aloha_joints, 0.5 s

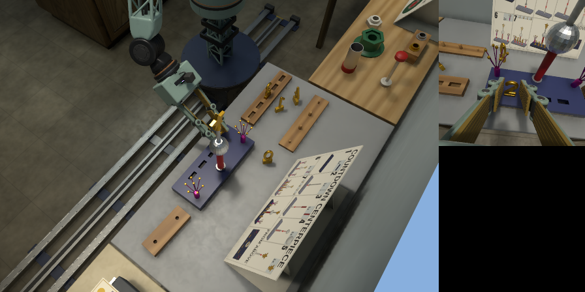R joints 68 54 101 88 43 33, 578 -732 96, 74 0 -67, 1 -100 1, 38. Torso joints 156. Base. Camera 980 -1179 1077, -32 36 -87, 79 61 -4
[1.185, 0.940, 1.771, 1.541, 0.759, 0.578, 0.21, 0.156, 0.000, 0.000, 0.000]

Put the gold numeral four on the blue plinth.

[1.256, 0.866, 1.810, 1.352, 0.846, 0.617, 0.29, 0.156, 0.000, 0.000, 0.000]
